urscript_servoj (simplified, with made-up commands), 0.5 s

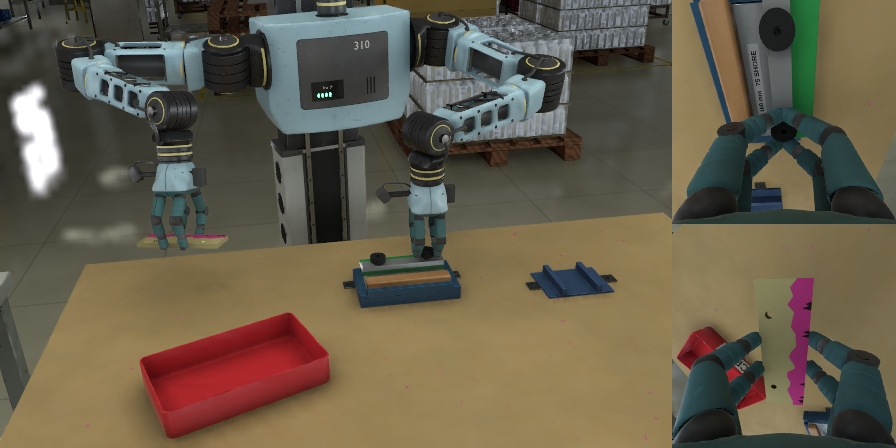R joints 76 109 -83 141 75 -74 -113, 333 -390 910, 23 -9 -97, -81 53 -24, 43, tips 18 -30 131, 19 30 131, -19 30 131, -19 -30 131. L joints 78 24 -92 99 79 -85 59, 429 36 845, -1 0 -100, -96 28 1, 0, tips 19 4 130, 19 -6 130, -19 -7 131, -19 5 131. Torso joints 662. Base. Camera 1438 -458 1412, -87 28 -42, 32 94 -5
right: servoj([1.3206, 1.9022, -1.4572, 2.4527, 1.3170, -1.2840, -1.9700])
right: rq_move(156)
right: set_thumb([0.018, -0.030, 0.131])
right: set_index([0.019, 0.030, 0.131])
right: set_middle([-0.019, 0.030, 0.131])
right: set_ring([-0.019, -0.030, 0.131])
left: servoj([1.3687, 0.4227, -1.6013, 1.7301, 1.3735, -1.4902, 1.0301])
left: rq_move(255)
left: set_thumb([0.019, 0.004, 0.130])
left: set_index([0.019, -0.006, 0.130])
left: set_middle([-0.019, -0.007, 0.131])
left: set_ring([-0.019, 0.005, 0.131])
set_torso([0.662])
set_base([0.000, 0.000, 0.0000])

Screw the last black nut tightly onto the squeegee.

right: servoj([1.3228, 1.9035, -1.4542, 2.4534, 1.3212, -1.2874, -1.9716])
right: rq_move(189)
right: set_thumb([0.018, -0.016, 0.128])
right: set_index([0.019, 0.006, 0.123])
right: set_middle([-0.019, 0.006, 0.124])
right: set_ring([-0.019, -0.007, 0.124])
left: servoj([1.4230, 0.4187, -1.6564, 1.7277, 1.4175, -1.4516, -0.1853])
left: set_thumb([0.018, -0.002, 0.127])
left: set_index([0.019, 0.005, 0.125])
left: set_middle([-0.019, 0.006, 0.125])
left: set_ring([-0.019, -0.008, 0.125])
set_torso([0.661])
